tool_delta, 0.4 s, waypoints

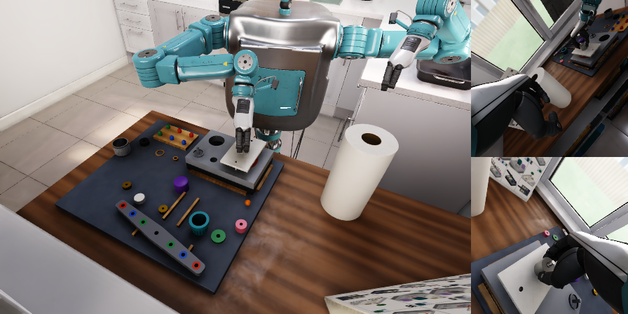R 39 523 613, 2 100 -1, -16 -1 -99, 24, tips 14 27 124, 23 67 125, 5 65 125. L 426 370 682, 0 100 0, 62 -1 79, 12, tips 17 -27 106, 18 -66 108, 7 -43 74. Base. Camera 650, 2 68 73, 100 -2 0

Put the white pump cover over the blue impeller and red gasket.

R500500509500500499485t503524492i498486496m500490496 L500500500500500500501t500500500i501500500m500500500 B500500500
